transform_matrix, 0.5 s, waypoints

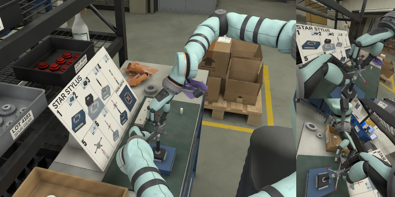R 454 -14 1051, -1 -1 -100, 75 67 -1, 3, tips 12 32 104, 20 49 105, 5 47 105. L 468 22 1031, -40 -72 -57, -87 49 0, 7, tips 12 -25 105, 13 -53 106, 5 -37 62. Base. Camera 284 649 1649, 24 -77 -59, -96 -28 -2
right matrix: -0.666 0.746 -0.012 0.454 0.746 0.666 -0.007 -0.014 0.003 -0.014 -1.000 1.051; gripper: 0.003; thumb: 0.012 0.032 0.104; index: 0.020 0.049 0.105; middle: 0.005 0.047 0.105
left matrix: -0.281 -0.871 -0.403 0.468 -0.495 0.491 -0.716 0.022 0.822 -0.001 -0.569 1.031; gripper: 0.007; thumb: 0.012 -0.025 0.105; index: 0.013 -0.053 0.106; middle: 0.005 -0.037 0.062
base: 0.000 0.000 0.000

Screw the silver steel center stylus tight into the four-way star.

right matrix: 0.087 0.996 0.002 0.455 0.996 -0.087 -0.001 -0.011 -0.001 0.002 -1.000 1.050; gripper: 0.005; thumb: 0.012 0.031 0.104; index: 0.020 0.050 0.105; middle: 0.005 0.048 0.105
left matrix: -0.281 -0.871 -0.403 0.468 -0.495 0.491 -0.717 0.023 0.822 -0.001 -0.569 1.031; index: 0.013 -0.053 0.105
